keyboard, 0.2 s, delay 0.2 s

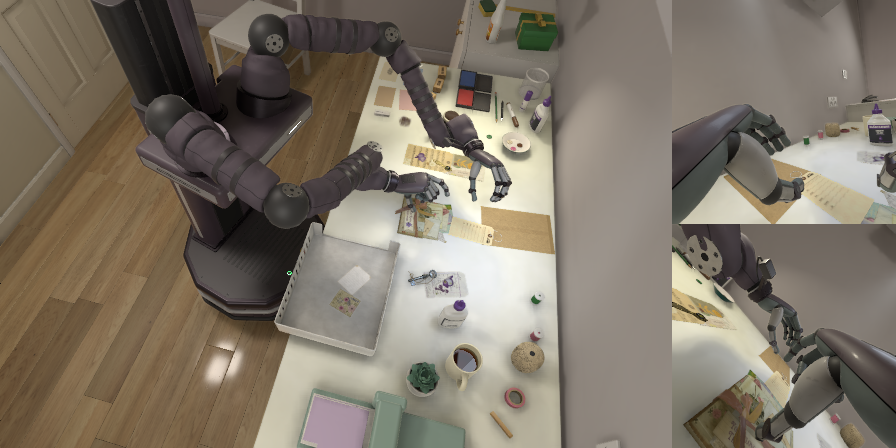R 294 1070 796, 57 81 -14, 82 -56 12, 67, tips 15 -15 139, 15 98 141, 6 35 80, -9 32 70, -22 31 62. L 455 1045 793, -2 60 -80, -60 63 49, 50, tips 15 -9 140, 21 -75 141, 4 -75 141, -12 -75 136, -28 -77 121. Camera 1131, 0 83 55, 100 0 0

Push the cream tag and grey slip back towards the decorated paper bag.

R> a6 f3 s1 k5 q6 L> a2 f7 s13 x1
